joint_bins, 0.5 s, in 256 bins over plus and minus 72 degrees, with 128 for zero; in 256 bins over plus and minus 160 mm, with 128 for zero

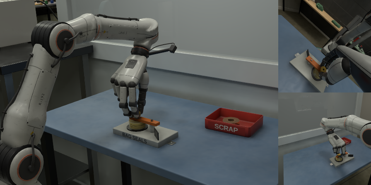R joints -5 23 78 -72 154 104, 520 -6 84, 0 -1 -100, -97 -25 0, 20, tips 22 44 177, 34 86 177, 9 86 178, -14 60 80, -31 59 73. Torso joints 285. Base. Camera -379 -959 569, 66 69 -30, 71 -70 -5

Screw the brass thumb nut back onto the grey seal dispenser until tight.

119 120 139 127 104 113 59 128 117 128 129 136 128 128 137 129 128 127 130 128 127 130 128 128 128 128
